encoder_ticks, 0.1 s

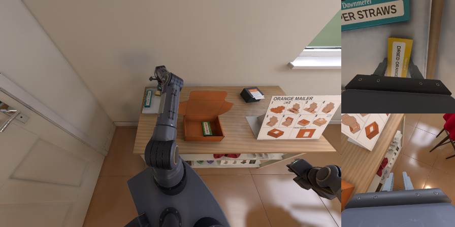R joints -59 27 -52 115 -11 23 21, 488 -148 206, 47 -2 -88, -5 -100 0, 24. L joints 45 62 -50 40 37 71 61, 360 736 21, 0 0 -100, 72 70 0, 56. Torso joints 471. Base. Head 57 53. Camera 13 64 726, 32 50 -80, 84 -54 0
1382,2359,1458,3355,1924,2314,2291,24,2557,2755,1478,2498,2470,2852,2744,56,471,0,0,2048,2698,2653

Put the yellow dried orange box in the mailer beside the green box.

1382,2359,1458,3356,1924,2313,2291,24,2546,2734,1474,2509,2463,2863,2744,48,471,0,0,2048,2697,2653
